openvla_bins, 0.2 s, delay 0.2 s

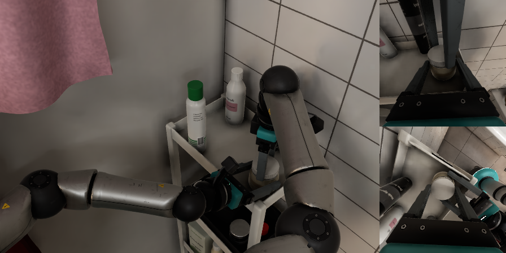R 173 87 811, 4 72 69, -46 63 -63, 59. L 170 113 832, 76 -16 63, 60 53 -60, 67. Camera 697, -4 -72 -69

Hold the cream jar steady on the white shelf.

128 129 129 128 128 128 158 128 128 128 128 128 128 182
